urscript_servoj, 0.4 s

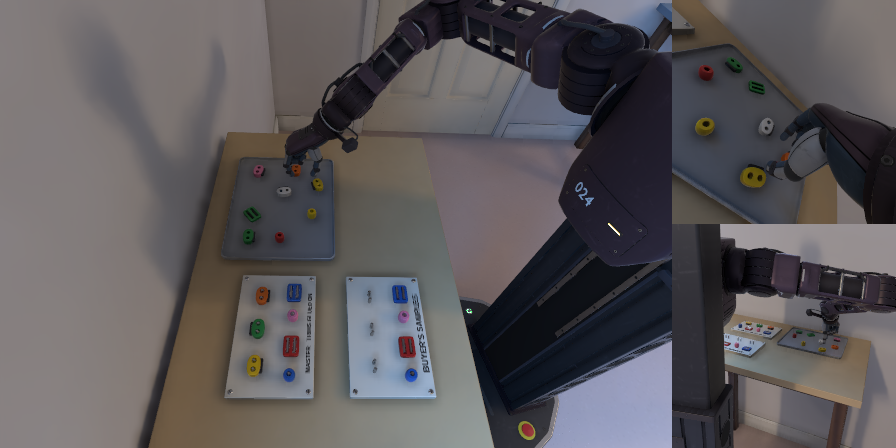R joints 63 79 -88 111 41 -47 64, 460 -355 47, 0 1 -100, 98 -19 0, 21, tips 13 16 104, 13 62 106, 6 37 62, -8 34 56, -18 33 50. Torso joints 650. Base. Camera 555 218 622, -18 -58 -79, -97 23 5
servoj([1.1047, 1.3825, -1.5320, 1.9340, 0.7187, -0.8254, 1.1199])
rq_move(190)
set_thumb([0.013, 0.016, 0.104])
set_index([0.013, 0.062, 0.106])
set_middle([0.006, 0.037, 0.062])
set_ring([-0.008, 0.034, 0.056])
set_little([-0.018, 0.033, 0.050])
set_torso([0.650])
set_base([0.000, 0.000, 0.0000])

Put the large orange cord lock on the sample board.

servoj([1.0837, 1.3823, -1.5183, 1.7917, 0.7584, -0.7786, 1.1176])
set_thumb([0.013, 0.015, 0.104])
set_middle([0.006, 0.036, 0.062])
set_base([0.000, 0.000, -0.0001])
